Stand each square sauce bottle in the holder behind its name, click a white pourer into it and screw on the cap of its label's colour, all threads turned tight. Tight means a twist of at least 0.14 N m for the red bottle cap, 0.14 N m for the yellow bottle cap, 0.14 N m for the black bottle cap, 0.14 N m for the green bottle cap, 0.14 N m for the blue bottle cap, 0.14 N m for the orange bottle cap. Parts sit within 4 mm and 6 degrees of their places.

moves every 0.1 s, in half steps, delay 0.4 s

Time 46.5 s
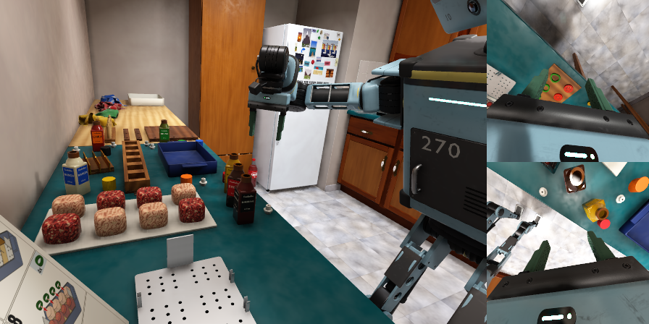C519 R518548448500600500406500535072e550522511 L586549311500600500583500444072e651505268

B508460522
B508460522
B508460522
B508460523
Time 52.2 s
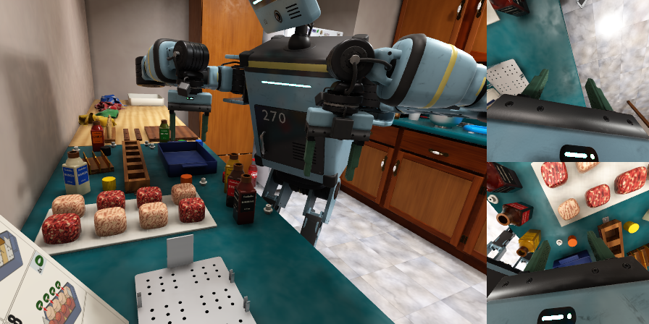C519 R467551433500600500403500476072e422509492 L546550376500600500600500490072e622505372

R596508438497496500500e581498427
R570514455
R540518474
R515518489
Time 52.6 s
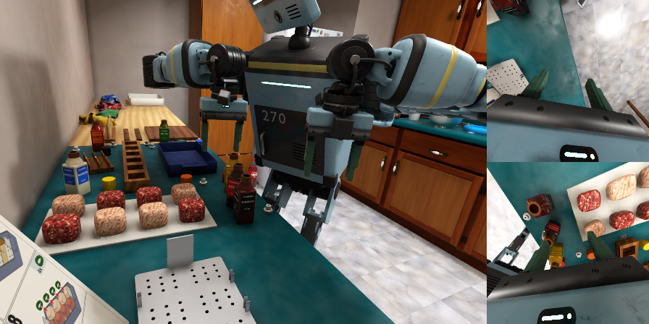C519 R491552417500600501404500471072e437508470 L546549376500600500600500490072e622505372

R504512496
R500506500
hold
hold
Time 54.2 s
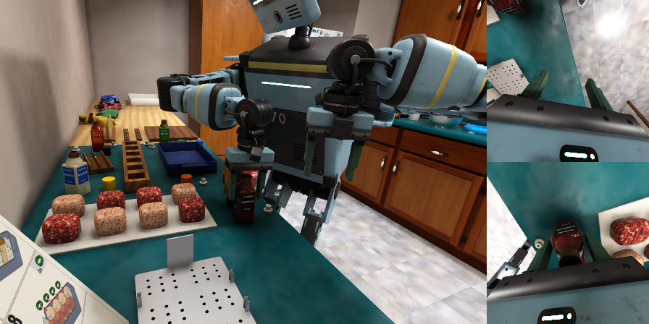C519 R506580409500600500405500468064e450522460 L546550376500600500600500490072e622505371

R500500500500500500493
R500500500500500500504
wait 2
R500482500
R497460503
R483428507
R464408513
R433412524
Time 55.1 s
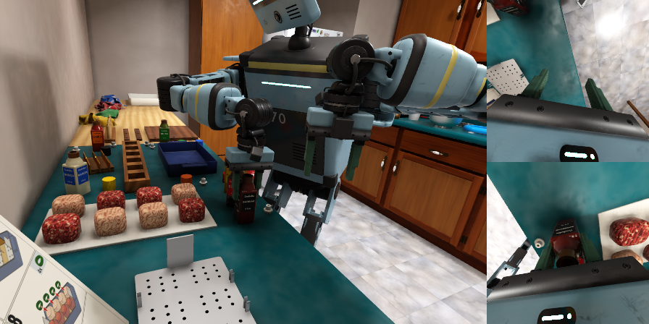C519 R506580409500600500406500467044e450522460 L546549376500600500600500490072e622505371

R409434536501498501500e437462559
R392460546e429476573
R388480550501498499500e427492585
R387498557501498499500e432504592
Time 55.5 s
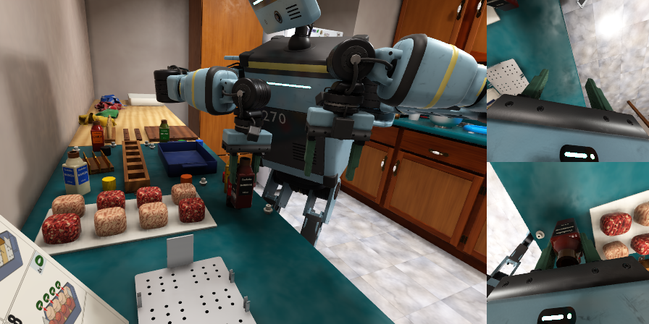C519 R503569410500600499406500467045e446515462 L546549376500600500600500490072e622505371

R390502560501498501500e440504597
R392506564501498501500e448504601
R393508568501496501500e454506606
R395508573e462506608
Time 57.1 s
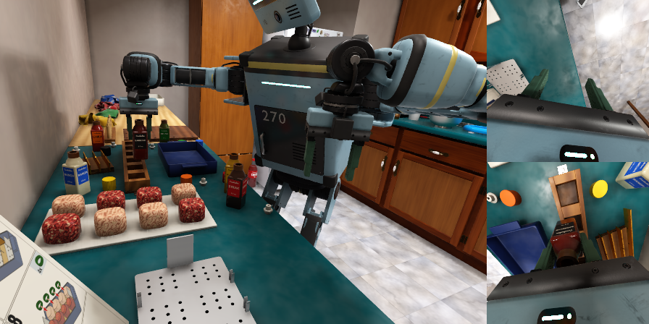C519 R419561467500600500408500461045e417512546 L546550376500600500600500490072e622506371

R496512504
R501506499
hold
hold
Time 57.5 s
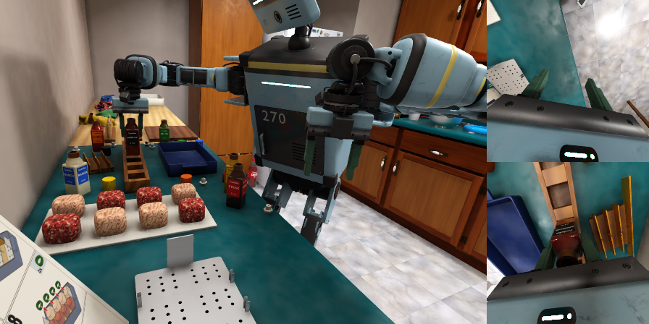C519 R406564484500600499408500460045e421513559 L546549376500600500600500490072e622505371

hold
R504506501
R509516502500502500500
R507528504
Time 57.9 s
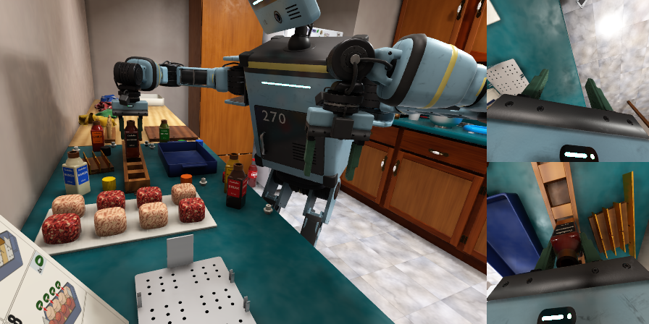C519 R406566484500600499408500460045e421513559 L546549376500600500600500490072e622505371

R504534501
R501540501
R500540500
R500530500
R501516499
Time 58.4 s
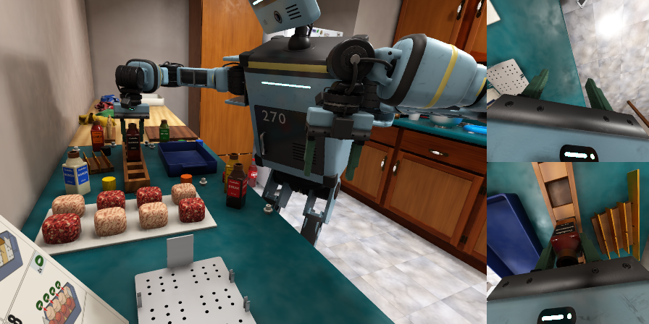C519 R407569485500600500408500461045e421513560 L546549376500600500600500490072e622505371

R501506499
hold
hold
R499500499
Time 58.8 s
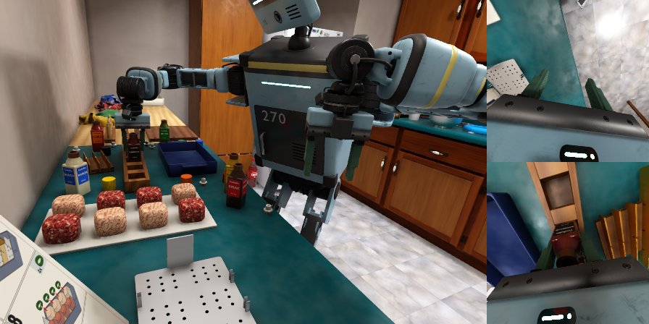C519 R407577485500600500408500461045e421515559 L545549376500600500600500490072e622505371

hold
hold
hold
R500498500500500500500
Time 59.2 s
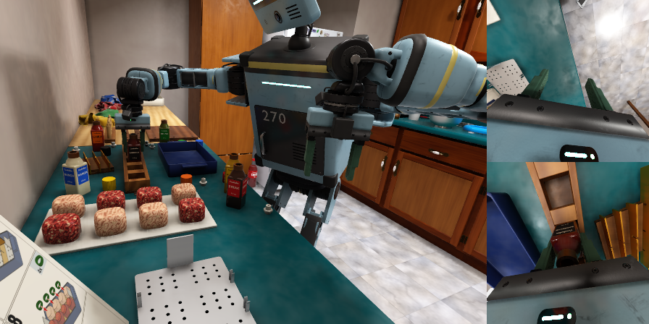C519 R407578485500600500408500461045e421515559 L546549376500600500600500490072e622505371

hold
hold
hold
R500498500500500500518
R500500500
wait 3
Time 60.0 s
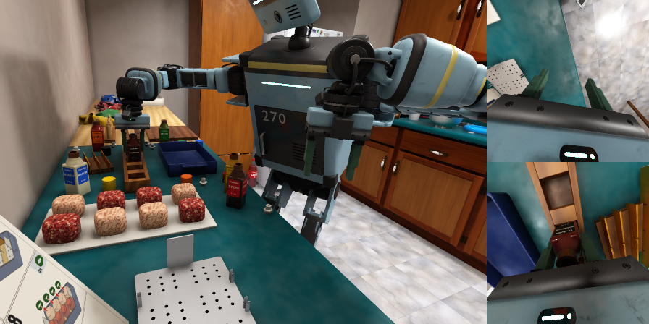C519 R407578485500600500408500461045e421515559 L546549376500600500600500490072e622505371

R500492500
R501476499
R504446490500502500500
R504414477500504500500
R507416444500514500500
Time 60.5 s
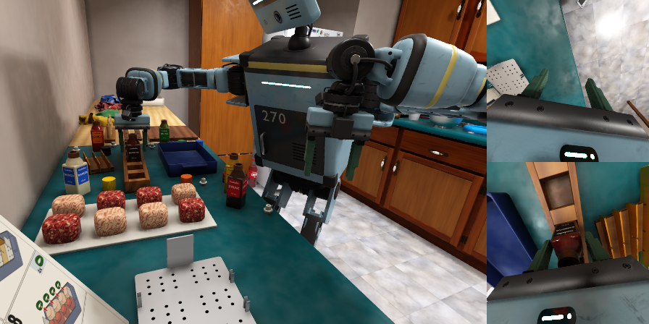C519 R407578485500600500408500461063e421515559 L546549376500600500600500490072e622505371

R507444405500528500510
R497472377500540500500
R481486371499546501500e478498368
R462492378499548501500e490492373
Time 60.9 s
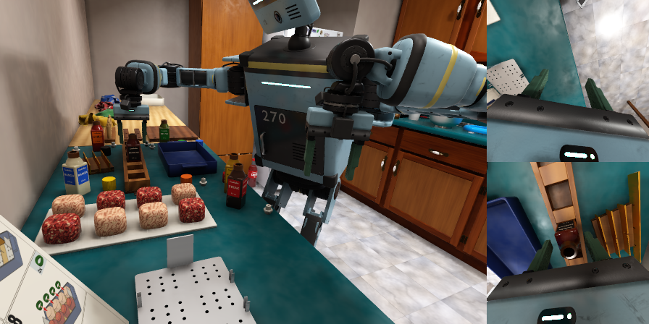C519 R407566482500600500408500462063e420514557 L546549376500600500600500490072e622505371

R444492383499550501500e501492375
R432492399499544501500e509492382
R426496418500536503500e515492396
R430500437500526503500e520492411
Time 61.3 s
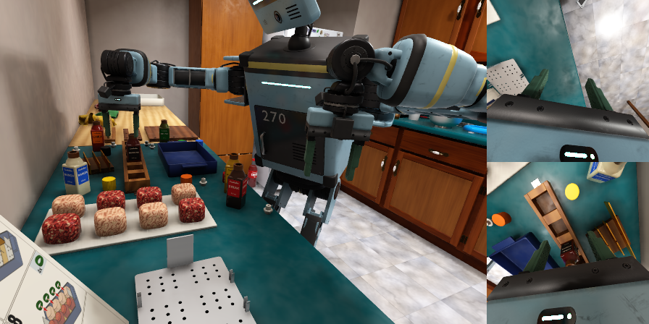C519 R406558459500600500401500487073e415514534 L546550376500600500600500490072e622506371

R447506458499514501500
R465516477
R481520494
R493512499
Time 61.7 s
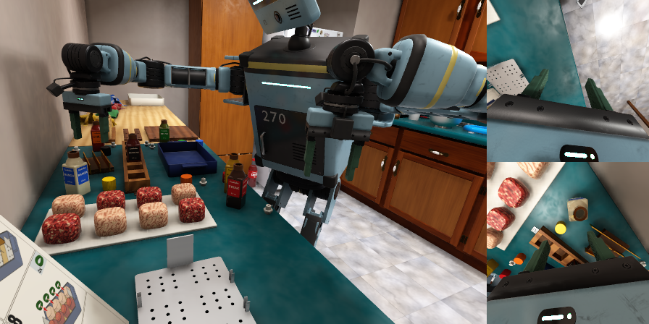C519 R393557437501600500402500520073e416512509 L546550376500600500600500490072e622506371

R497506500
hold
hold
R503534505
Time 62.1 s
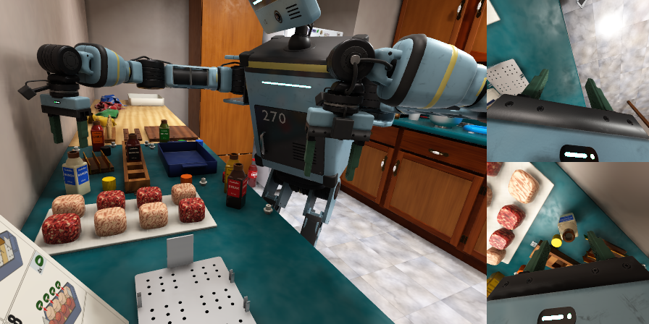C519 R385559431500600500403500526073e420512498 L546550376500600500600500490072e622505371

R506568508
R505588507
R501582501
R500560500
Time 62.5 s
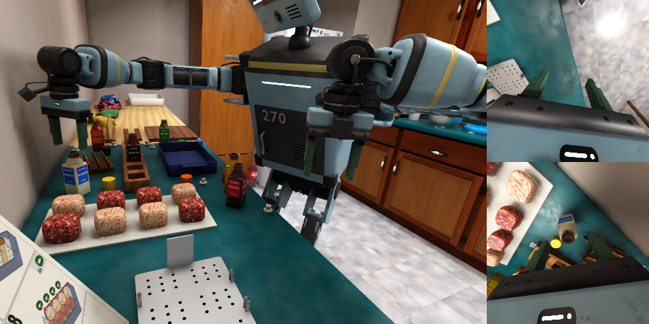C519 R385560431500600500403500526073e420512499 L546549376500600500600500490072e622505371

R500530500500500500467
R500510500500502500500
R500504500500504500500
R500500500500504500500
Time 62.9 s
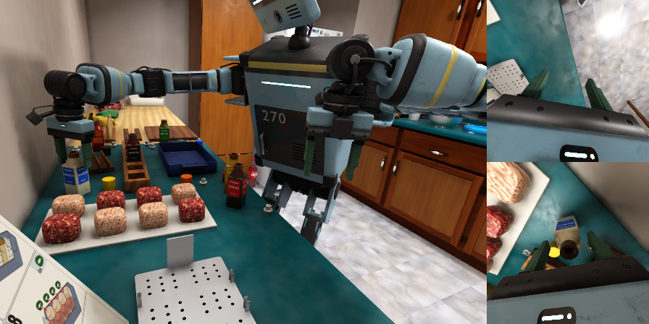C519 R386576432500600500403500526073e419520501 L546549376500600500600500490072e622505371

hold
hold
R500500500
R500500500500500500493
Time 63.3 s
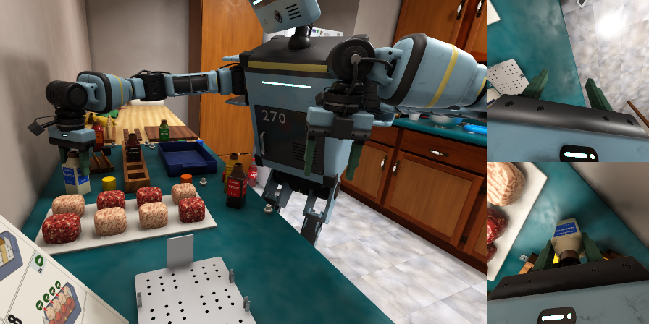C519 R386580432500600500404500527046e420522500 L546549376500600500600500490072e622505371

R500500500500500500504
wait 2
R500482500e497486503
R500462506e494476510
R501434525
R503420554500496500500
R503428586500486500500
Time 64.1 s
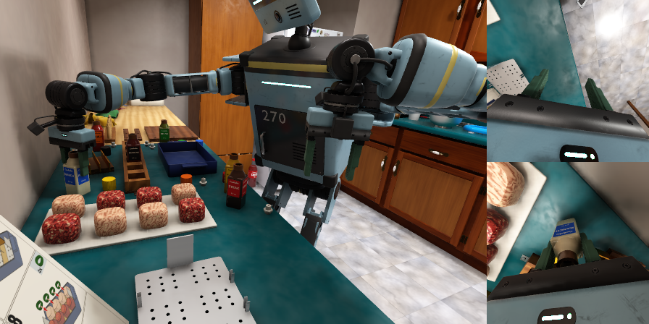C519 R386580432500600500404500528045e420522500 L546549376500600500600500490072e622505371

R506454610501476499500
R507478624501470499500
R509492626501468499500
R509498626501466499500e511492625
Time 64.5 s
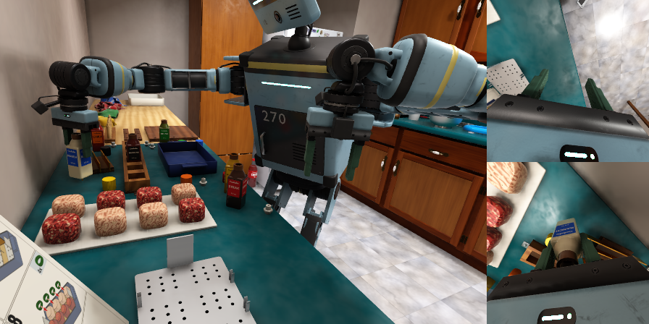C519 R386566440499600500403499526045e417516507 L546549376500600500600500490072e622505371

R509500626501466499500e521488623
R509502626501468499500
R507502627501468499500
R507502627501466499500
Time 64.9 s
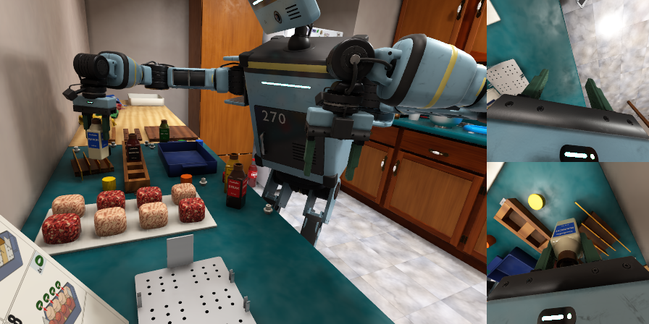C519 R388562466499600500400499504045e415515533 L545549376500600500600500490072e622506371

R507502624501468499500
R507502619501474499500
R508504609501480499500
R507510579501488499500
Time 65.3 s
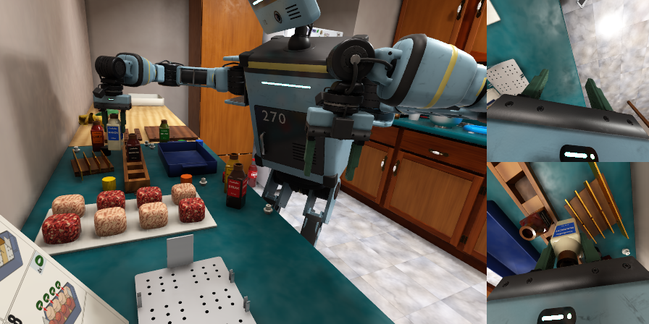C519 R390562493499600500402499479045e421513559 L546549376500600500600500490072e622505371

R504516547
R500514518500498500500
R500510506
R500506500
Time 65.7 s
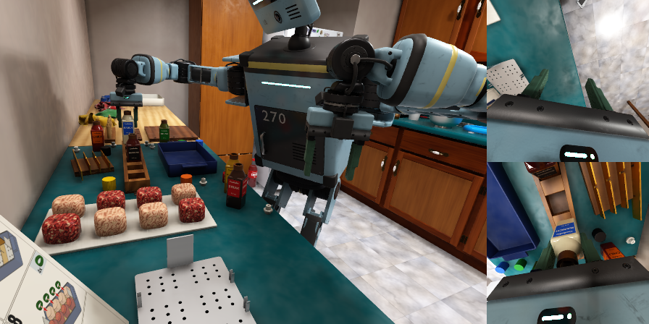C519 R391563517500600500408500462045e432509579 L546549376500600500600500490072e622505371

R500502500
hold
hold
R499506499
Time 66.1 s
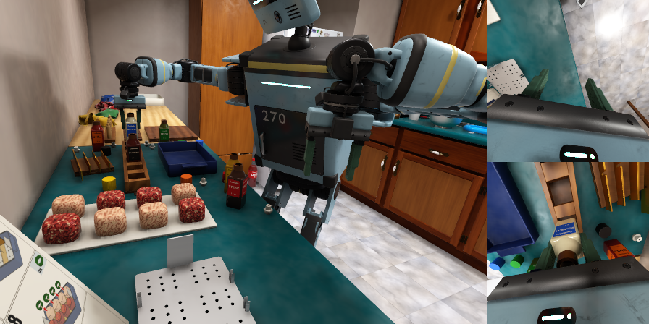C519 R392566521500600500408500461045e436508583 L546549376500600500600500490072e622505371

R500514497
R500526497
R499534499
R500540500
R500540500e499510501
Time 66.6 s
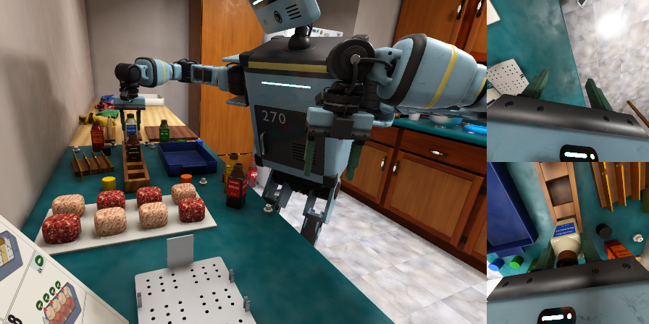C519 R391567521500600500408500461045e436508583 L546549376500600500600500490072e622505371

R500530500
R500516500
hold
R503508500
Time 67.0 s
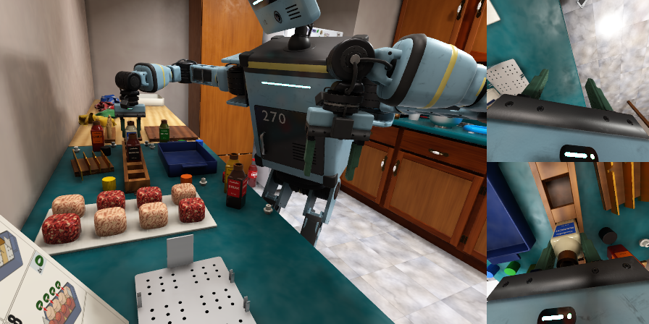C519 R391575521500600500408500461045e435509582 L546549376500600500600500490072e622505371

hold
hold
R501504501
R501500501500500500518
hold
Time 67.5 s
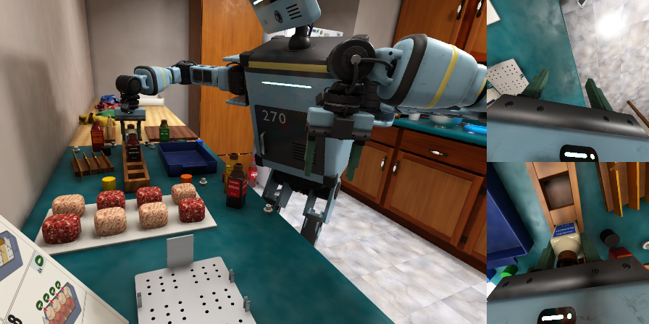C519 R391578521500600500408499461045e435510582 L546550376500600500600500490072e622505371

hold
hold
R500496500
R500482500
R499460499
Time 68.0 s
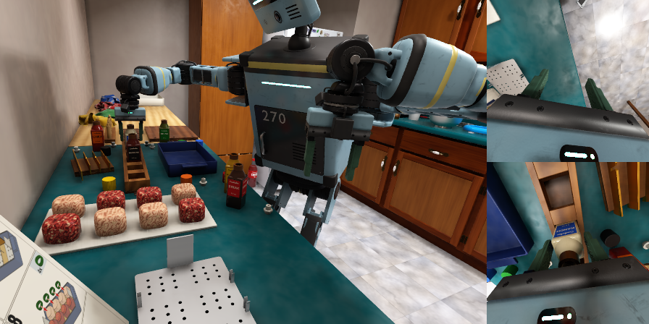C519 R391578521500600500408500461063e435510582 L546550376500600500600500490072e622505371

R498426493
R496402486500496500500
R493400469501472499500
R490416451501442499500
